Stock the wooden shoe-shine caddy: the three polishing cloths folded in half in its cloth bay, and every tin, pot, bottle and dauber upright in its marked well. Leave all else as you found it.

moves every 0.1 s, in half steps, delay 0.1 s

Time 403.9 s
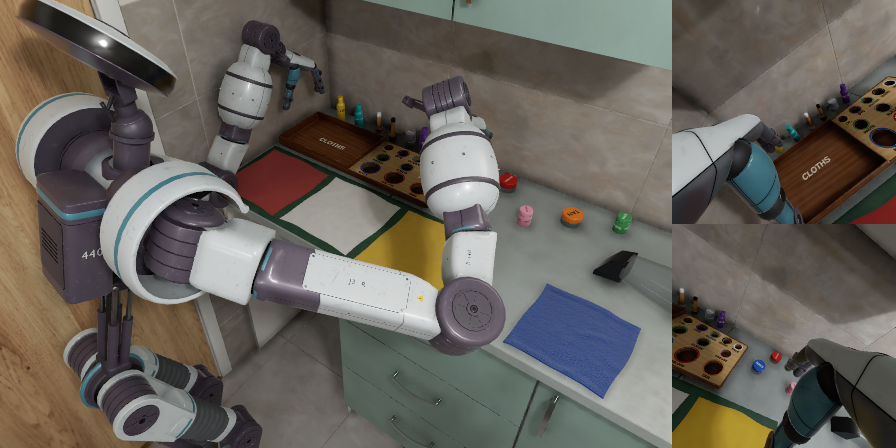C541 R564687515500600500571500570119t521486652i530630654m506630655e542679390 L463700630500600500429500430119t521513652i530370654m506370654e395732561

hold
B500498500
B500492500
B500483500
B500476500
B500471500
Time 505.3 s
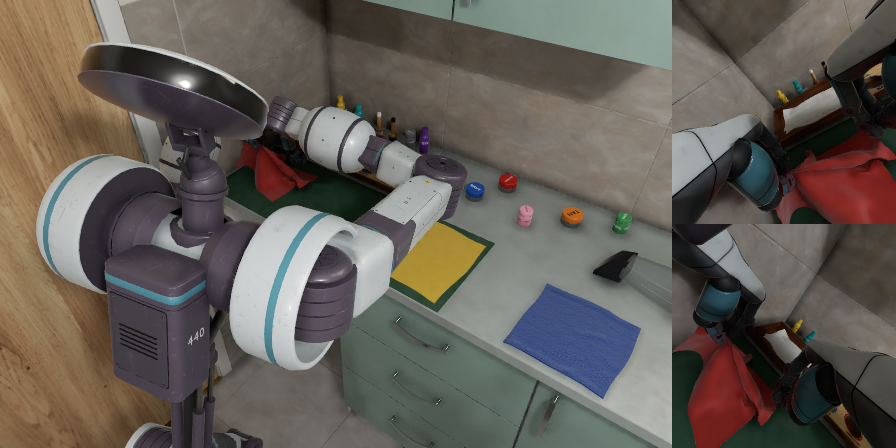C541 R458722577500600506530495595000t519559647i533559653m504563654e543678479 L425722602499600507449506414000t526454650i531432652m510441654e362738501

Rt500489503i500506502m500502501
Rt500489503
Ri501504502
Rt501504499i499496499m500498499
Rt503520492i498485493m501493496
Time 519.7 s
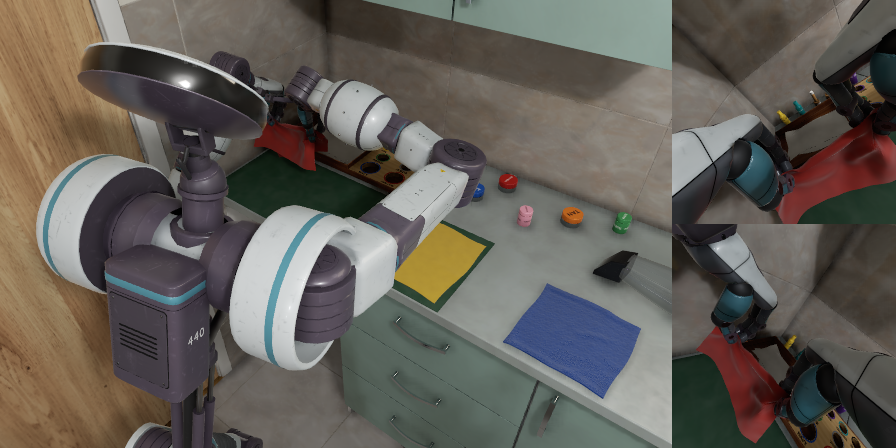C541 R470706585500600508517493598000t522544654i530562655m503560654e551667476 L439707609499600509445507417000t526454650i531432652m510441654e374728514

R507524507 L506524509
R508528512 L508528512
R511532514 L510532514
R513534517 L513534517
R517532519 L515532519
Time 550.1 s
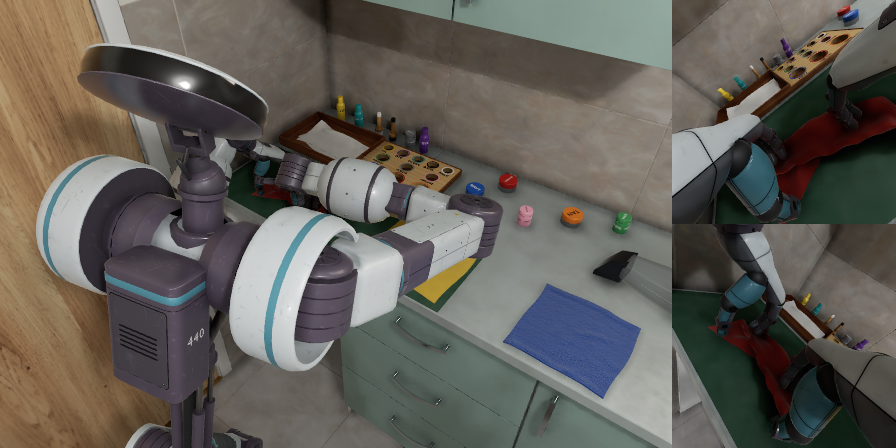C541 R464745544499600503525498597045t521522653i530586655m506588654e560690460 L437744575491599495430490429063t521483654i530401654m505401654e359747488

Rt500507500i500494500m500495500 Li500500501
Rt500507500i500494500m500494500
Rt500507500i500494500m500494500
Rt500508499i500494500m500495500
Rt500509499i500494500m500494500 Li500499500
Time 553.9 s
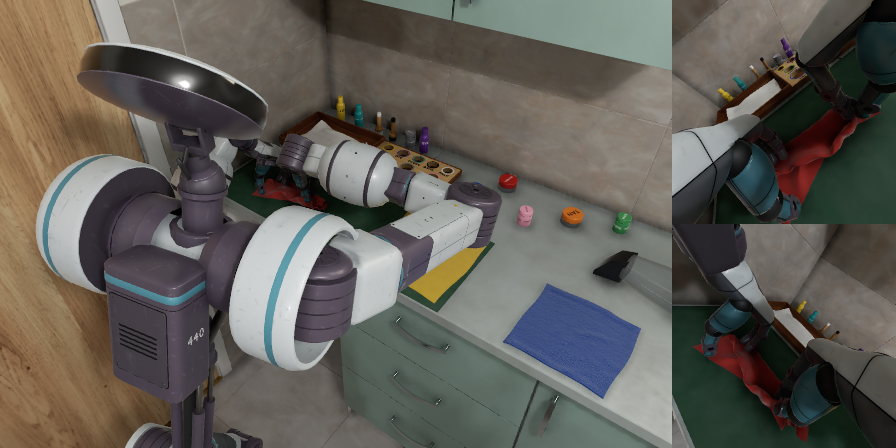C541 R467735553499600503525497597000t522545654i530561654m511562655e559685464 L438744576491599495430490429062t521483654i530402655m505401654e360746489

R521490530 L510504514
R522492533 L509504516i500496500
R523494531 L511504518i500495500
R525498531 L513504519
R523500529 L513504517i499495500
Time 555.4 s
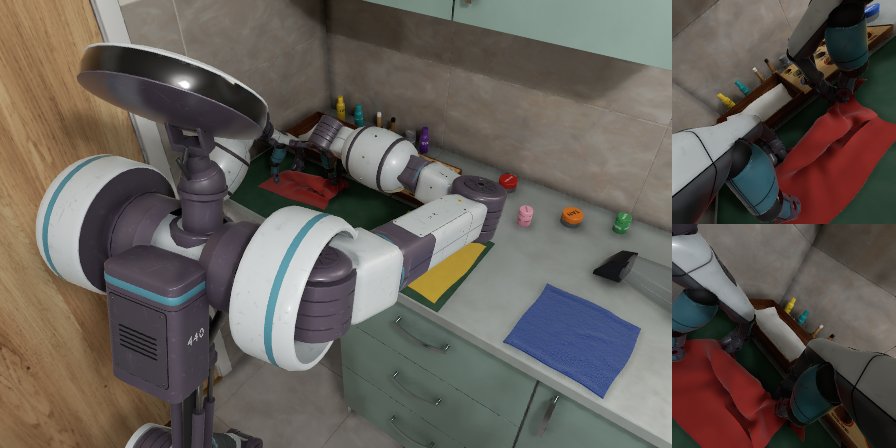C541 R485737574499600503525497597000t522545654i530561654m511562655e561681464 L448744590491599494430490429062t521483654i529402655m505401654e371741499

R521516516 L514504521
R518514514 L513504517
R514512511 L510504512
R509508508 L508504510
R505506505
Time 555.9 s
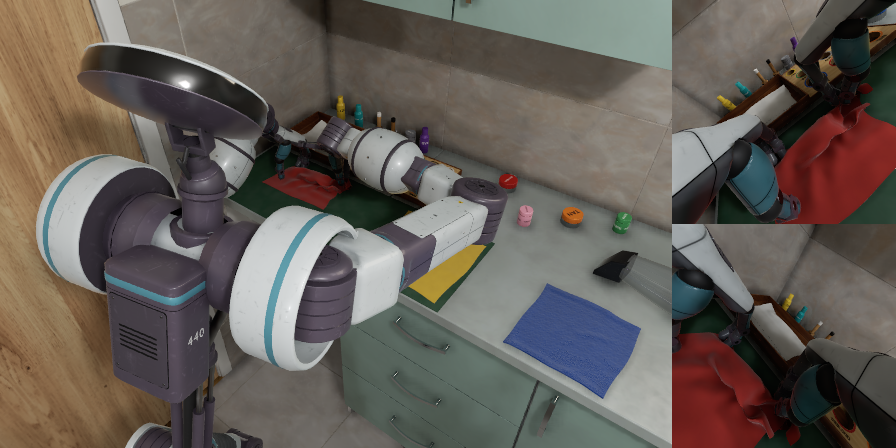C541 R491741577499600503525497597000t522545654i530561654m511562655e562682463 L451744594491599495430490429063t521483654i530401655m505401654e375739502

hold
Li499495500
hold
hold
hold
Li500497501
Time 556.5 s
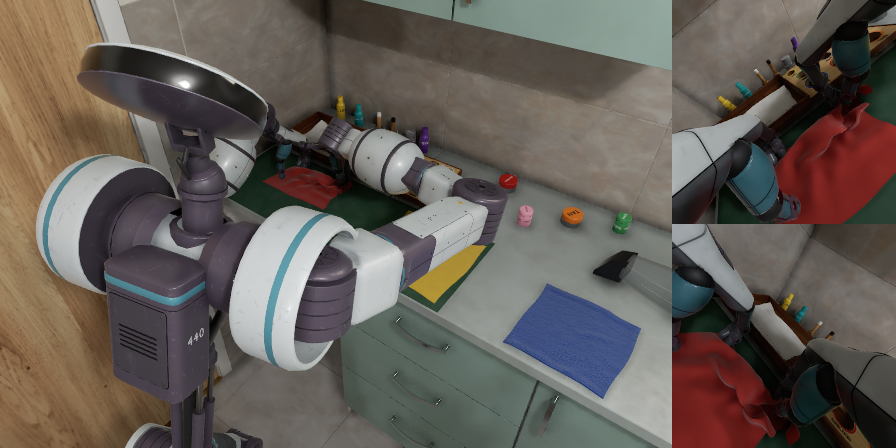C541 R491741578499600503525497597000t522545654i530561654m511562655e562683463 L451744595491599495430490429063t521483654i530400655m505401654e375739502

hold
R502500502t504537484i499478490m496488494
R503500505t502523491i499490495m496495496 L502502502i500497500
R503500505t501509498i500502500m497502499 L502500502
R503500505t501500499i501509500m498510500 L502496502
Rt501506499i501512502m498506501 L500490500
R502498502t501502499i501515501m499507501 L500488500i500501500
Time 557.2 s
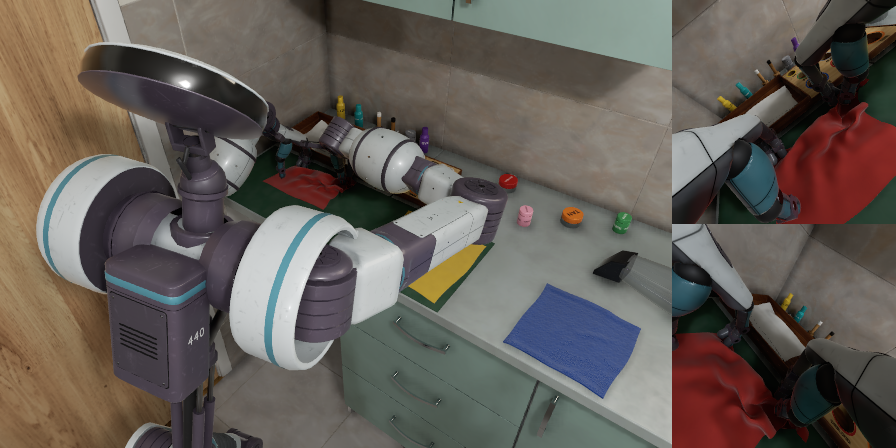C541 R492741579499600503525497597002t521546653i530567655m506569654e562682463 L452743595491599495430490429064t521483654i530397655m505401654e375739503

R502498502t500502499i501505499m500501500 L500486500i500503500
R502498502t500496500i500502499m500504500 L500484500
R502496502i500498499m500502500 L500484500
R500492500t500493500i499503500m500505500 L498482500
R500478500t500496500i500502500m500503500e502496500 L496476499500498498500
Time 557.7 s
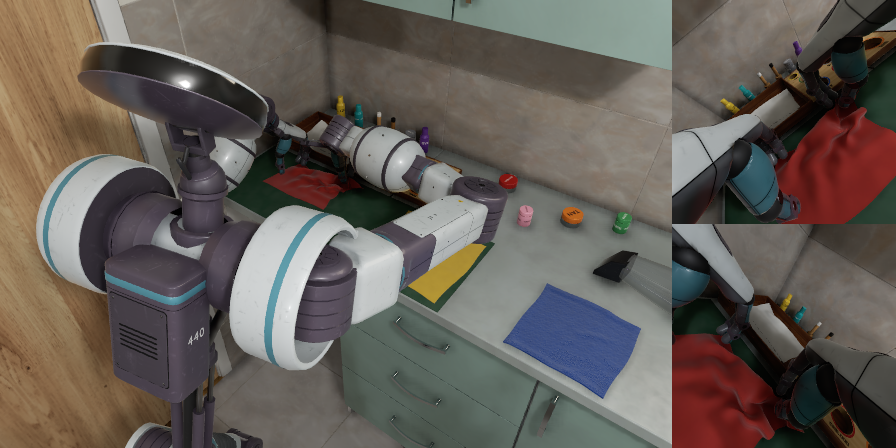C541 R492740579499600503525497597010t521544653i530574654m506573655e562682463 L451739595491599494430490429063t521483654i530400655m505401654e375737505

R500458500t500494500i500505500m500505500e504488503 L494470497502496498500
R500448500500502500500t500498500i500502500m500502500 L491470496502496498500
R500454500t500495500i500504500m500505500 L489476496503496496500
R495474495500504500500t500497500i500502500m500502500 L485486493503494496500
R488490490500504500500t500494500i500505500m500505500 L483498491505494497500
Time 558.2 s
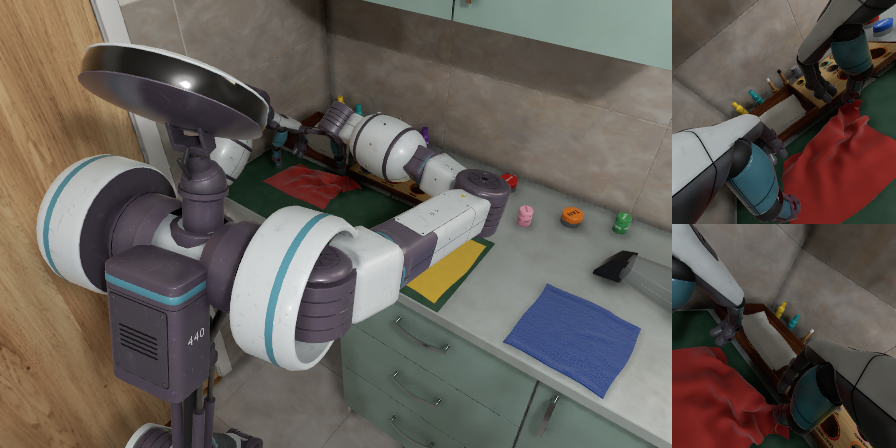C541 R492729579499600503527497596022t521537653i530579654m506579655e562678464 L449732594494600497433493426063t521483654i530400655m505401654e374737505

R479498480498506500500t500498500i500502500m500502500 L481500490505494497500t500501500m500499500
R471500470498508500500t500495500i500505500m500505500 L480500488505494497500
R464502463500508500500t500498500i500502500m500502500 L478500486505494497500i500499500
R461504458500508500500t500495500i500505500m500505500 L476502485505494497500
R459504458498506500500t501498500i500502500m500502500 L477504483505496497500t500501500m500499500
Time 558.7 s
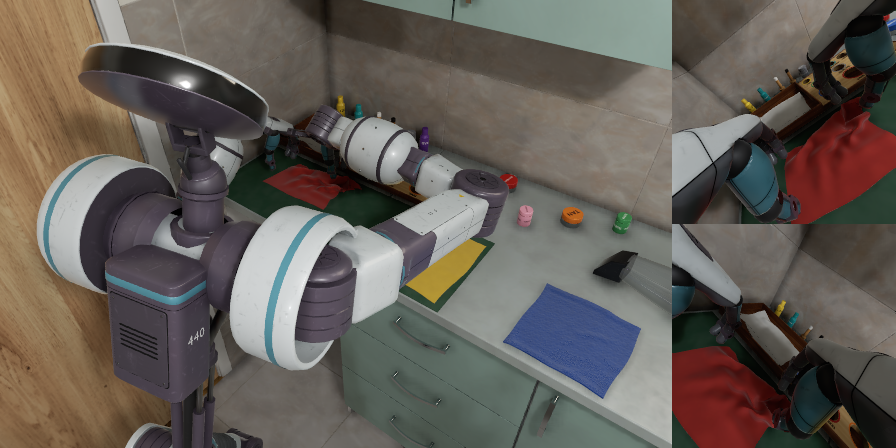C541 R485729572499600504533497594031t521533653i530583654m506584655e562678464 L444732591497600501437498422064t521484654i530400655m505400654e370740500

R459504460498506500500t501495500i500505500m500505500 L479504484505496497500
R464508463t500498500i500502500m500502500 L480506486
R472514468498502500500t500495500i500505500m500505500 L482510486
R478526475t500497500i500502500m500502500 L486520487
R479544480t500494500i500505500m500505500 L490534488
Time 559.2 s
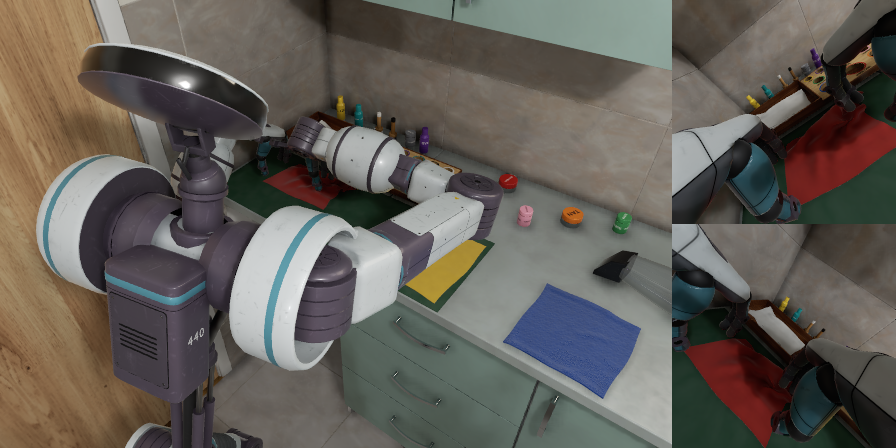C541 R475731562499600503536498593042t521527653i530589654m506589655e560681465 L439734587499600503439502421065t521485654i530399655m505399654e364744494

R485546485t500493500i500507500m500507500 L492536490
R493530495t500490500i500510500m500510500 L496524497
R500516500t500492500i500508500m500508500 L500516500
R500514500t500494500 L502514500
R500516500 L500514500
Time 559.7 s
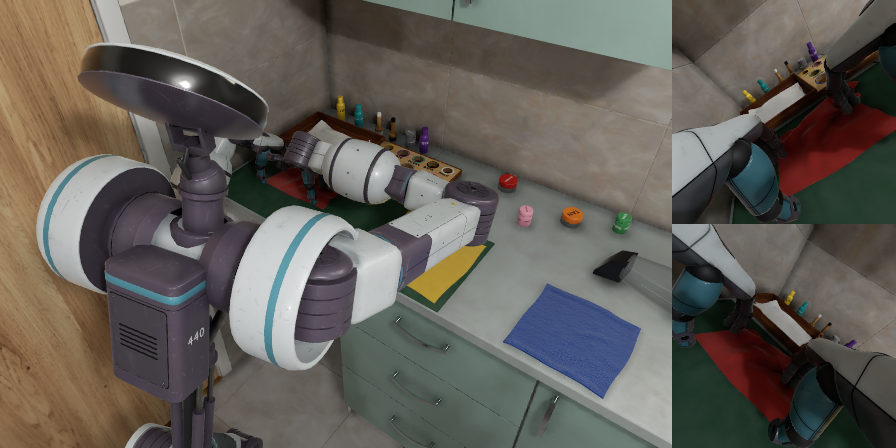C541 R473740559499600502536498593064t521516653i530600655m506601655e558686465 L437741586498600503439501421065t521485654i530399655m505399654e362747489

R500514500 L500514500
R500514500e497514495 L500514500
R500512500 L500514500
R500514500 L500514500
R500514500 L500514500
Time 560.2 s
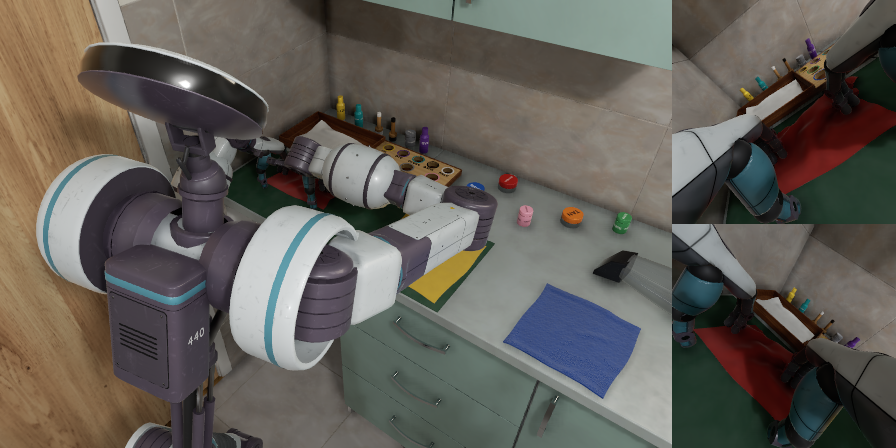C541 R473744559499600502536498593066t521515653i530601655m506601655e558688464 L437745586498600503439501421065t521485654i530399655m505399654e361747488

R500510500 L500510500
R500506500
hold
Li500500499
hold
Rt500505500i500496500m500496500 Lt500497500i500503500m500503500
Rt500507500i500495500m500495500 Lt501495500i500505500m500505500
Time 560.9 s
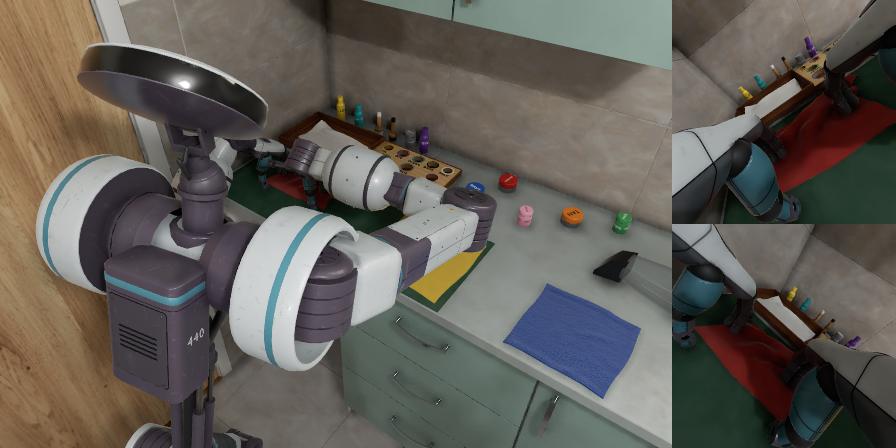C541 R473745559499600503536498593066t521515653i530601655m506601654e557689464 L437746586498600503439501421065t521484653i530399654m505399654e361748487

Ri500495500
Rt500506500i500495500m500495500 Li500505500m500505500
Ri500495500m500495500 Li500505500m500505500
Rt501505500i500495500m500495500 Lt500495500i500505500m500505500
Ri500495500m500495500 Li500505500m500505500
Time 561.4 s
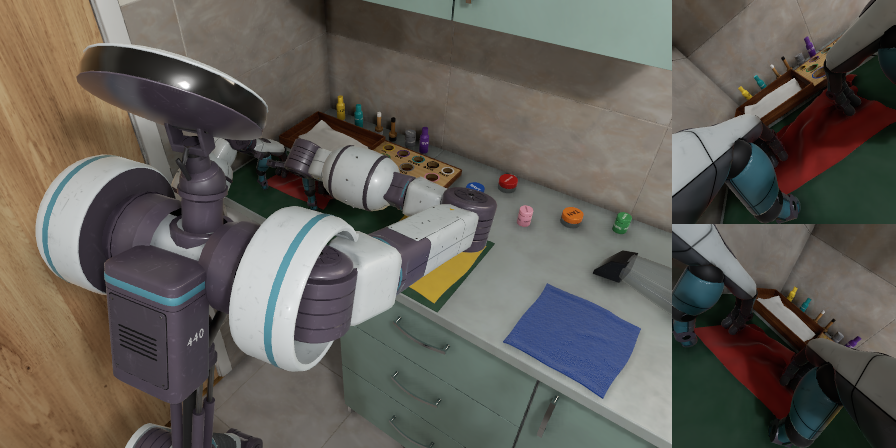C541 R473745559499600502536498593057t521517653i530593655m505597655e557689464 L437746585498600503439501421057t521483653i530405655m505406654e361748487

Ri500495500m500495500 Li500505500m500505500
Rt500505500i500495500m500494500 Li500505500m500505500
Rt500505500i500495500m500494500 Lt501494500i500505500m500505500
Rt500506500i500495500m500494500 Lt501493500i500505500m500505500
Ri500495500m500494500 Li500506500m500505500
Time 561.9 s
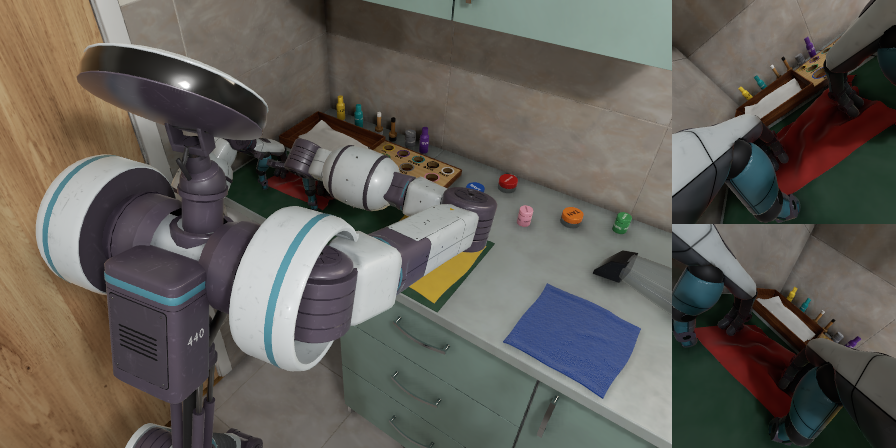C541 R473745559499600503536498593049t521519653i530586655m505592655e557689464 L437746585498600503439501421050t521483654i529410655m506414654e361748487

Rt500506500i500495500m500494500 Lt501492500i500506500m500505500
Rt500506500i500495500m500494499 L500508502i500507499m500505500
Rt500506500i500494500m500498499 Lt500492499i500507499m500505500
Rt500507500i500494500 Lt500491499i500507499m500505500
Rt500507500i500494500m500502500 Li500504500m500505500
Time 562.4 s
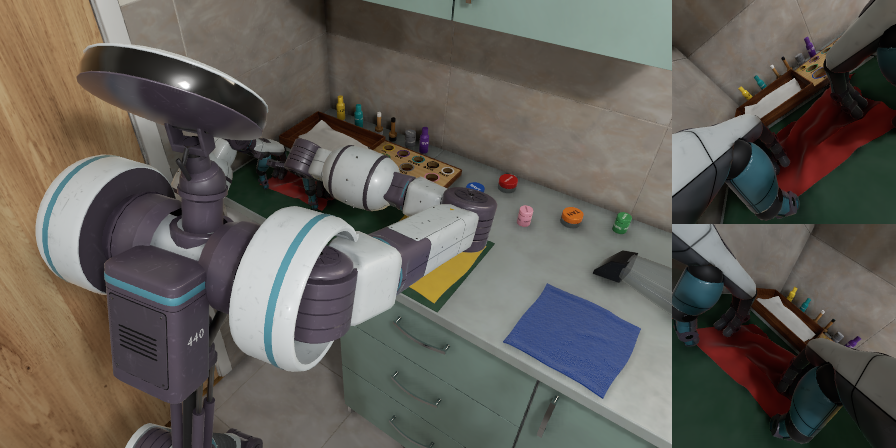C541 R473745559499600502536498593038t521524654i530578655m505586654e557689464 L437746585498600503439501421038t521478654i529418654m506422654e361748487

Rt500508499i500494499 Lt501492499i500504500m500505500
Rt500509499i500493499 Lt501492500i500504500m500505500
Ri500494500 Lt501492500i500504500m500505500
Rt500508499 Lt500493500i500505500m500505500
Rt500507500i500495500 Lt500491500i500505500m500505500
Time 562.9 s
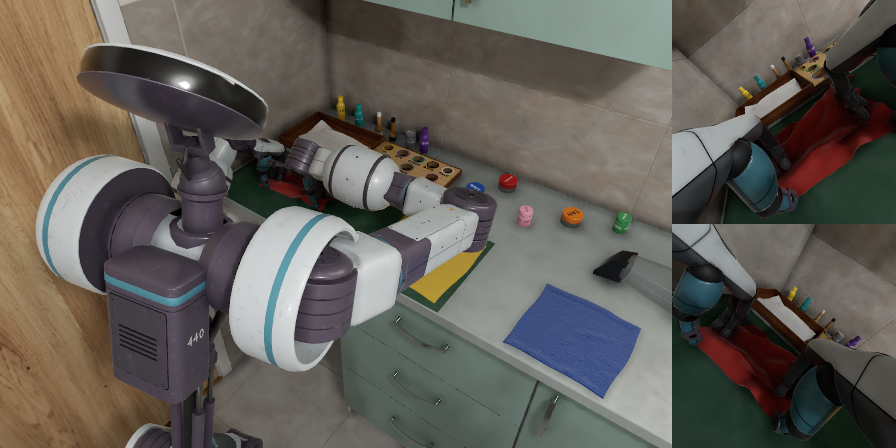C541 R473745559499600502536499593029t521529654i530570655m505587654e557689464 L437745585498600503439501421027t521474654i529424655m506429655e361748487

Rt500506500i500493500 Lt500490499i500505500m500505500
Rt500505500 Lt500489499i500505500m500505500
Rt500507500i500493499 Lt500488499i500505500m500506500
Rt500508499 Lt501489499i500506500m500505500
Rt501508499 Lt501492500i500506500
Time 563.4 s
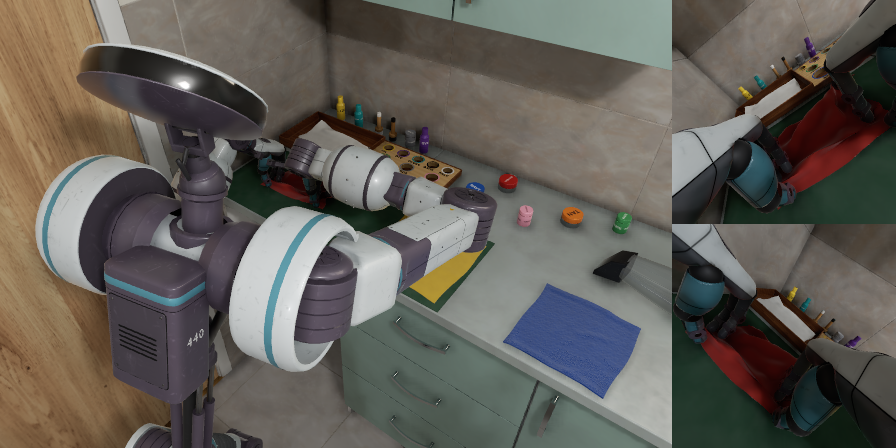C541 R473744559499600502536498593020t521534654i530562655m505587654e557689464 L437745585498600503439501421009t521464654i529431655m506438655e361748487

Rt501510499 Lt500493500i500507500
Lt500494500i500502499
Lt500493500
Rt501509499 Lt500492499
Rt501508499 Lt500492500
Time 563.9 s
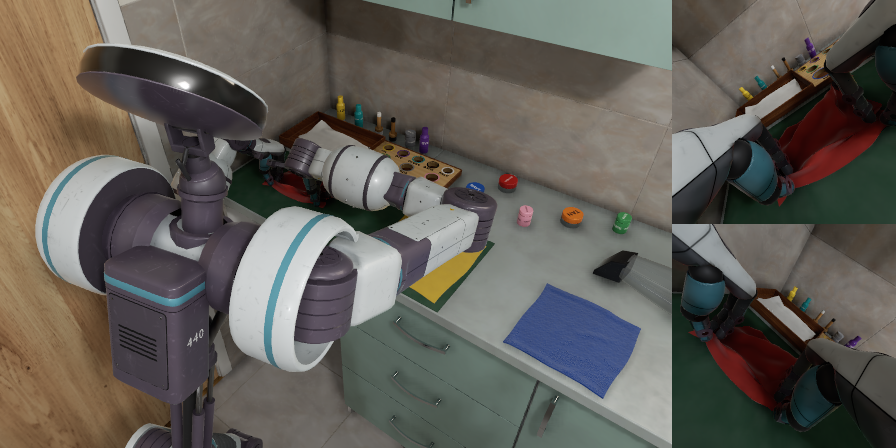C541 R473744559499600502536498593013t521541654i530561654m505587654e557689464 L437745585498600503439502421000t521457654i530433655m506439655e361748487

Lt500491499
Lt500490499
Rt502515495i499490496m500495499 Lt500492498i500502500
Rt503528489i498481492m501491497 Lt502479493i500511496m501506497
Rt505538482i498474487m501488496 Lt504465486i499520492m501511494
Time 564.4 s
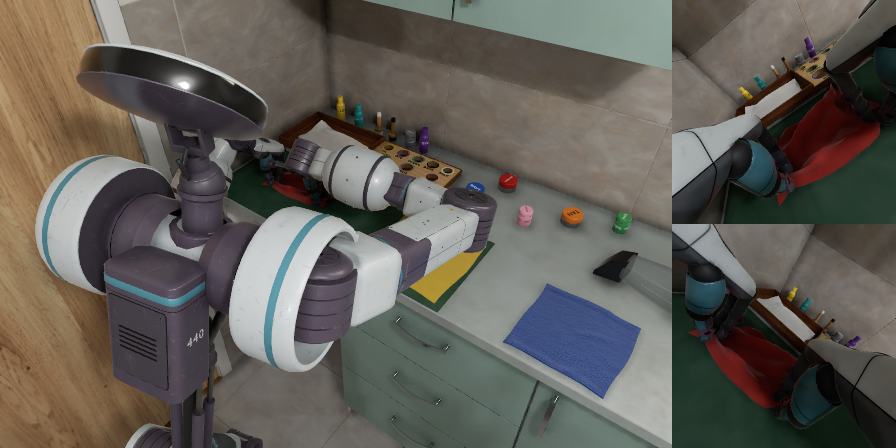C541 R473745559499600502536498593010t521544654i530562655m505585654e557689464 L437745585498600503439501421000t521455655i530433655m505438656e361748487

Rt506537483 Lt505456480i499525488m502514492
Rt506525488i496480489
Ri498480490m500496499
Lt505457480m504511493
Rt510522490m500495499
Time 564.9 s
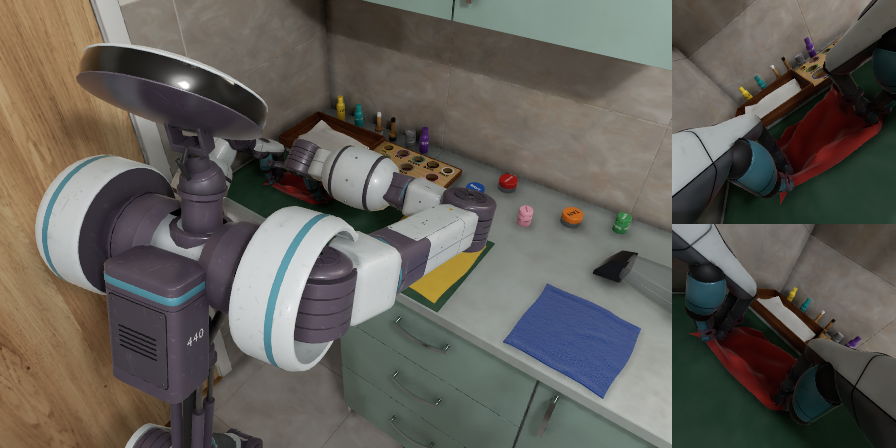C541 R472745559499600503536498593000t515560648i530556653m506577651e557689464 L437745585498600503439501421000t521454655i529435655m504440654e361748487

Lm502512493
Rt510523489
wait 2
R502500502 L504504503
R499494504500498500500m500495498 L504498501
R499486506500496500500 L504490501e508502500
R497480504500496500500 L504480501
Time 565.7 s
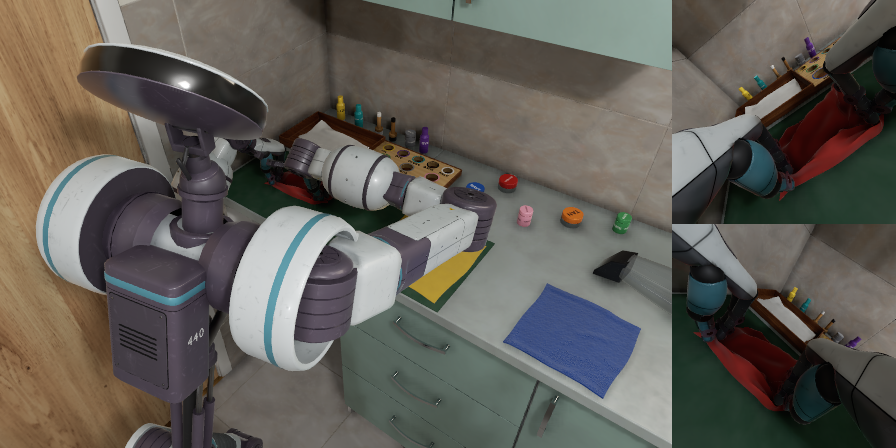C541 R472744559499600503536498593000t515561648i529555652m506576652e557689464 L437745586498600503439501421000t523454655i530435655m511438655e361748487

R496476501500496500500 L502474498
R496476501500496500500 L500476498
R498476502500496500500t507487506i501506502m500504503 L502476500
R502476502500496500500t507491506m500501503 L504476503502498500500
R503474505500496500500t507491505i501510502m500500502 L506476503
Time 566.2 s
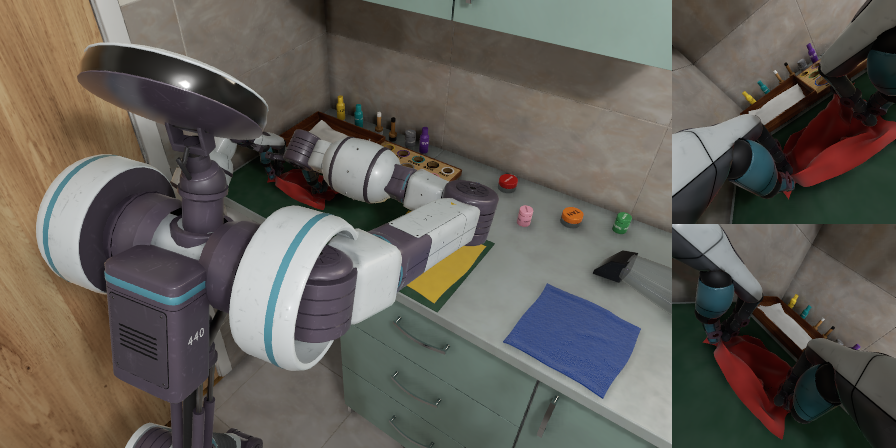C541 R472737560499600503532498595000t515559649i530555652m506576653e558684465 L438738586498600504439502421000t523454655i530435655m511438655e363746491

R503474505500496500500m500496501 L506476503
R503476505502496500500i500507502m500495500 L505476505
R503478505t506492503i501507503m500495500 L505476505502498498500
R503484505500498500500t505491503m500494499 L503484505
Rm500494500
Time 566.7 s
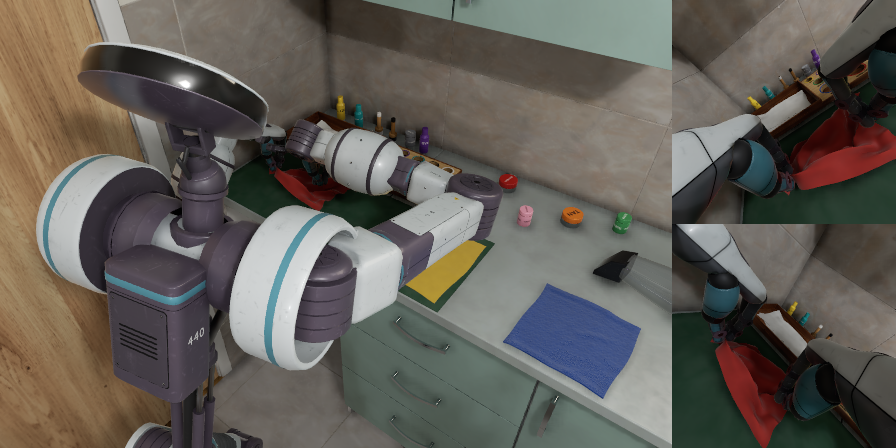C541 R473731561499600504529497596000t515559650i530558652m506574655e560681465 L440732587499600505440503420000t523454655i530435655m511438655e365744494

Rm500494499
Ri501504501m500494499
R500500500t502500499i501499500m500499499 L500500500
Rt502508497i500493498m500498499
Rt503521491i499484494m501495497
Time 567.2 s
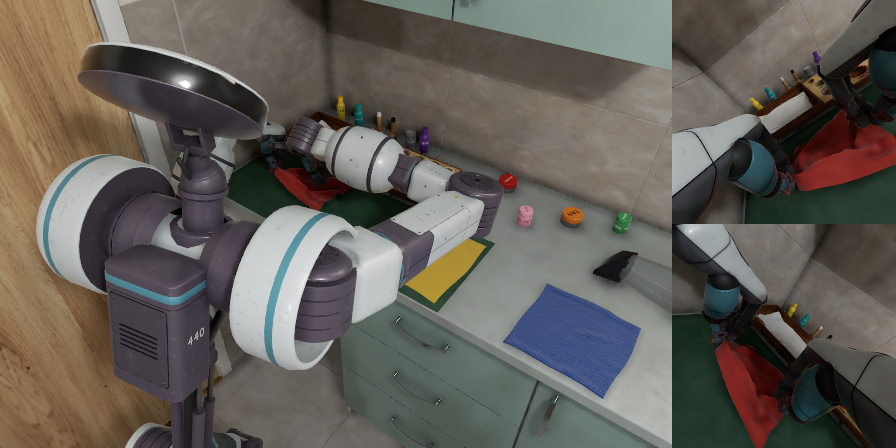C541 R473730562499600503529497596000t519551652i532565655m506566654e560680465 L440731587499600505440504420000t523454655i530435655m511438655e365744494

R500500500t505529486i498480490m501491495 L500500500
Rt504520491i498486494m501494497
Rt503511495i500492496m500497498
Rt505504499i505496499m500499500
Rt501496501i499503501m499502501
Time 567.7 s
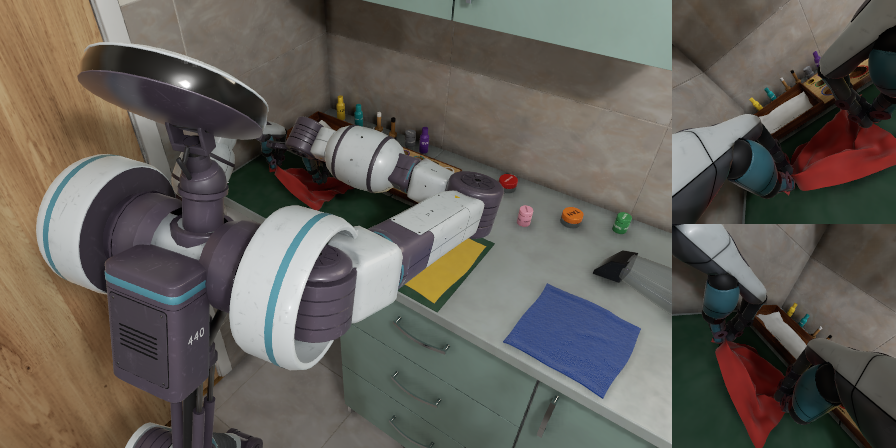C541 R473730562499600504529497596000t518557650i533560653m506567654e560680465 L440731587499600505440504420000t523454655i530435655m511438655e365744494

Rt501494501i499504502
Rt501495501
Ri500501500
Rt501505499i499496498m500498499
Rt503519493i498487494m501494497
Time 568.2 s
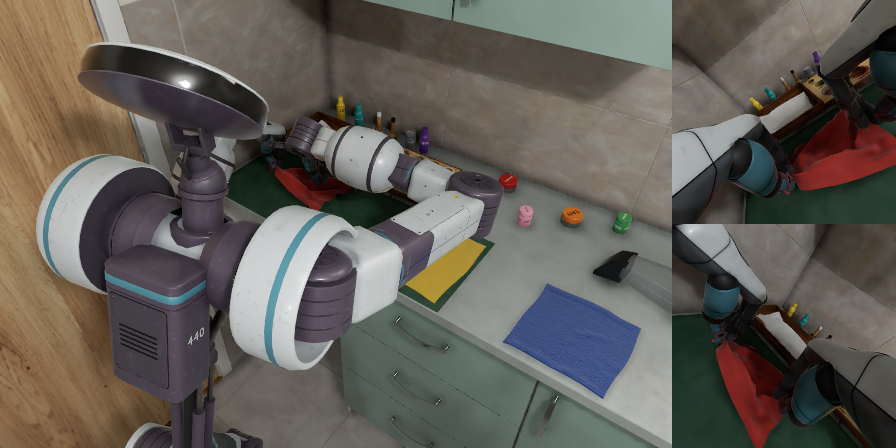C541 R473730562499600503529497596000t519551651i532564655m505568654e560680465 L440731587499600505440504420000t523454655i530435655m511438655e365744494

Rt505531486i498479490m501489495
Rt504524489i498484492m501492496
Rt504514494i501488495m500495498
Rt504507497i504493497m500498499
Rt501497500i498505502m500500499
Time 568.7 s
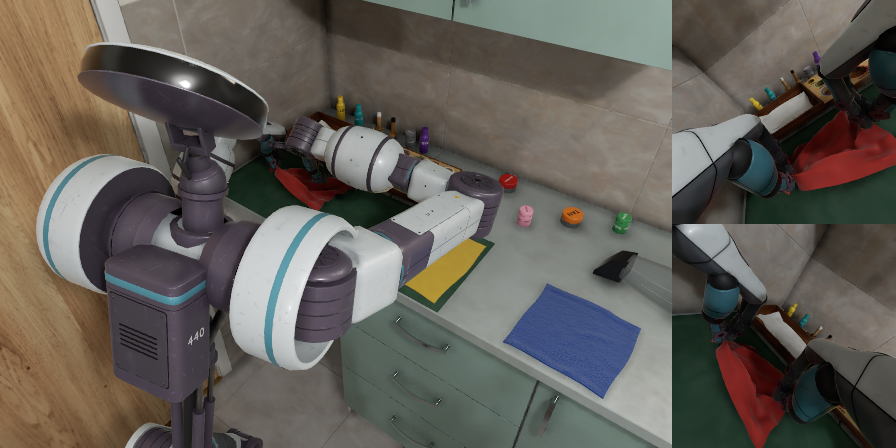C541 R473730562499600503529497596000t518559649i534556652m505567654e560680465 L440731587499600505440504420000t523454655i530435655m511438655e365744494

Rt501491502i498508503m500502500
Rt501492502i500507503m500501501
Rt501492502m500501501
hold
Rt502511497i499492497m501496498
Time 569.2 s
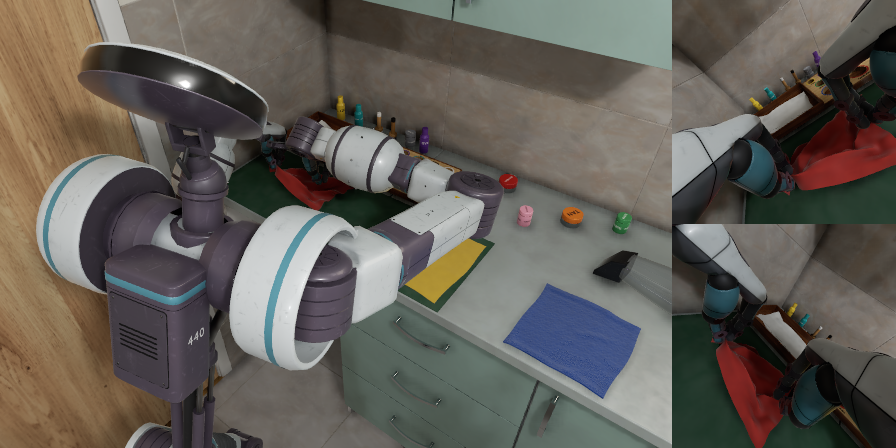C541 R473730562499600503529497596000t518551650i533565655m505569655e560680465 L440731587499600505440504420000t523454655i530435655m511438655e365744494

Rt504525490i498482492m501491496
Rt506532486i497478489m501489495
Rt504521491i496487493m501493496
Rt502508496i497497498m501495497
Rt503501499i501499500m501497499
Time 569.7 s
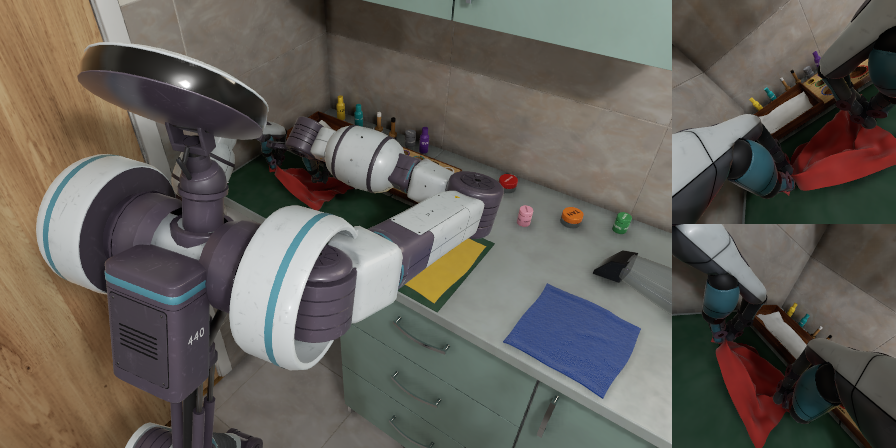C541 R473730562499600503529497596000t519563647i533555651m505568654e560680465 L440731587499600505440504420000t523454655i530435655m511438655e365744494

Rt500494502i498506503m500499500
Rt499488504i500508504m499501501
hold
Rt500489503i502507503m500501501
Rt500490503
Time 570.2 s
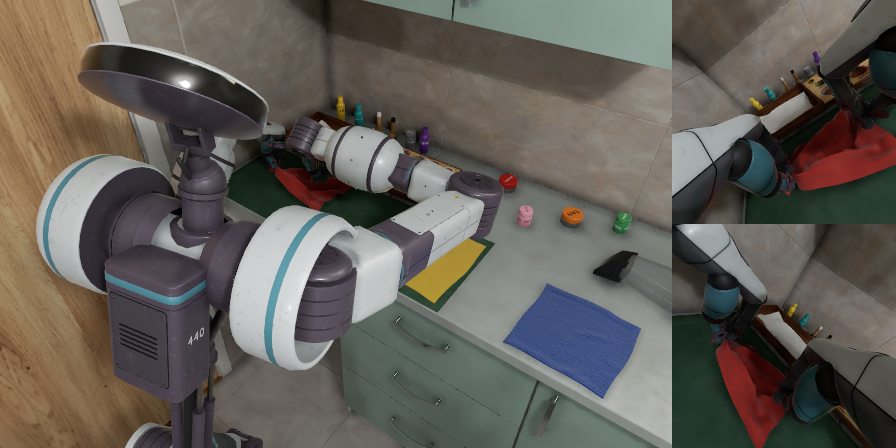C541 R473730562499600503529497596000t517560647i532559654m504569654e560680465 L440731587499600505440504420000t523454655i530435655m511438655e365744494

Rt500491502
Rt501503499i500497499m500498499
Rt503518493i498487494m501493496
Rt506530487i497480489m501489494
Rt505526488i496484491
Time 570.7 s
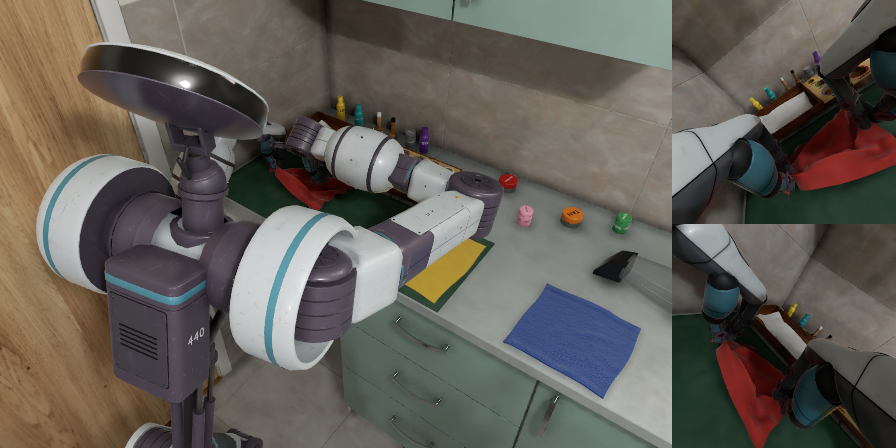C541 R473730562499600503529497596000t518555649i534559654m505568654e560680465 L440731587499600505440504420000t523454655i530435655m511438655e365744494

Rt505516493i501492495m501494497
Rt507509497i506497499m501495498
Rt505501499i506501501m501498499
Rt501493502i500508504m500500501
Rt501490503i500509504m500501501
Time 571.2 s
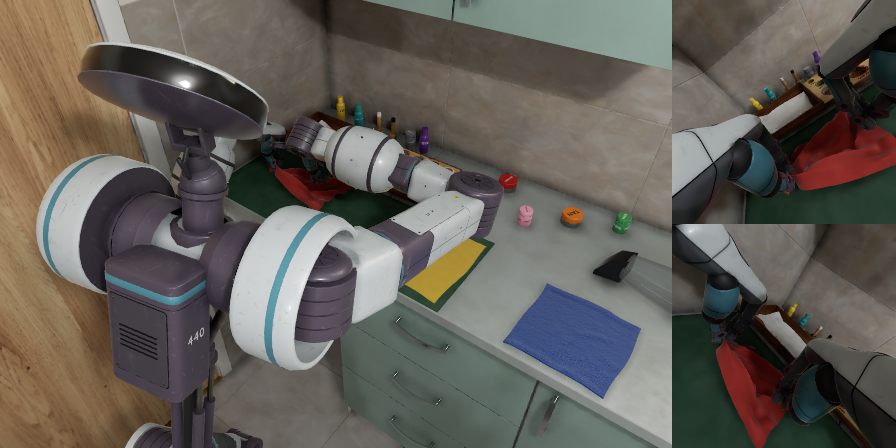C541 R473730562499600503529497596000t517560647i534556652m505569654e560680465 L440731587499600505440504420000t523454655i530435655m511439655e365744494

hold
hold
Rt502511497i499492497m500496498
Rt504525490i498483492m501491495
Rt505531485i497479489m501488494
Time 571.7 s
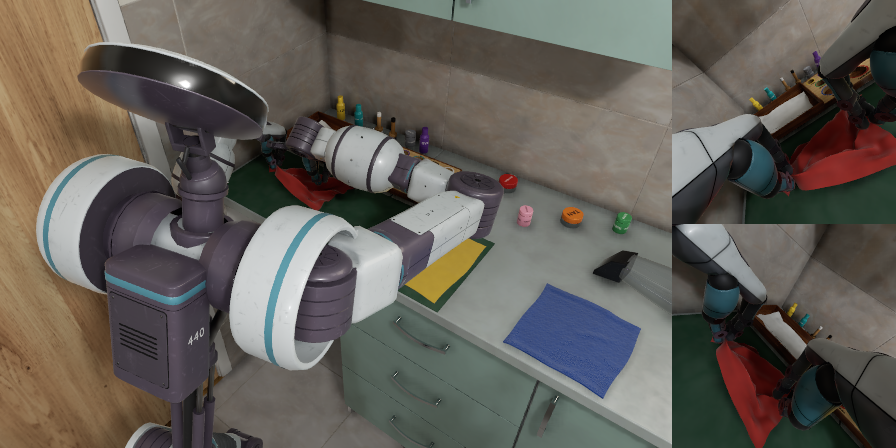C541 R473730562499600503529497596000t518555649i534560654m505568654e560680465 L440731587499600505440504420000t523454655i530435655m511439655e365744494

Rt504521490i497490494m501493496
Rt503511495i499498498m501495498
Rt504503498i503501500m501497499
Rt501495501i500508504m500499500
Rt500489503i500510505m500501501
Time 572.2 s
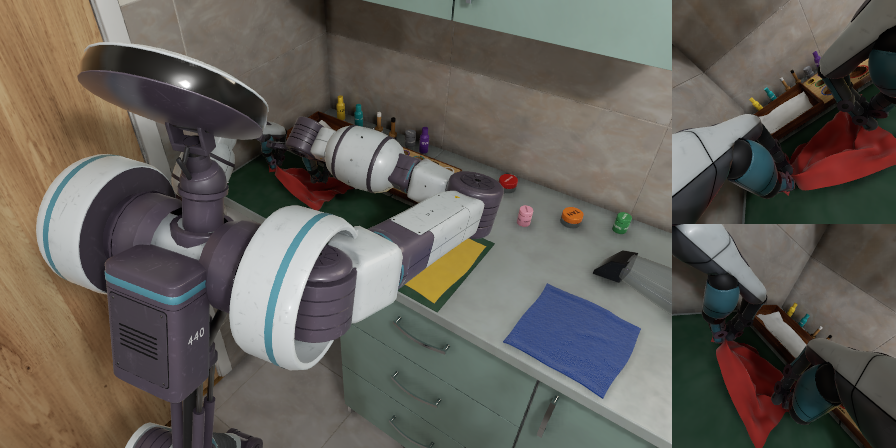C541 R473730562499600503529497596000t518561647i533555651m505568654e560680465 L440731587499600505440504420000t523454655i530435655m511439655e365744494

Ri501509504
Rt500491503m500501501
hold
Rt502510497i499493497m501496498
Rt504524491i498484492m501491495
